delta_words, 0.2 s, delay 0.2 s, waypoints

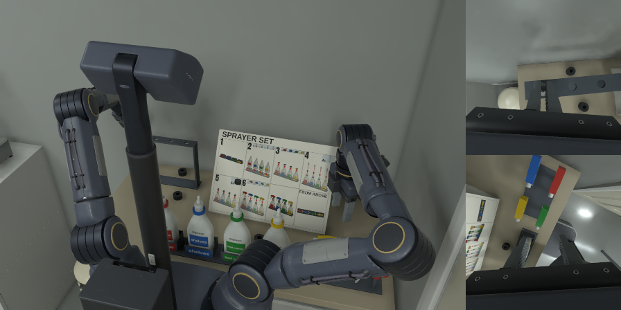R 283 753 832, 0 100 0, 23 0 -97, 52. L -350 810 1344, 20 87 45, 92 0 -40, 7. Base. Camera 1891, 0 57 82, 100 1 0

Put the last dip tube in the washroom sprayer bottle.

R right 0 tipaway 0 L up 74 cw 1 close 7 B500500500
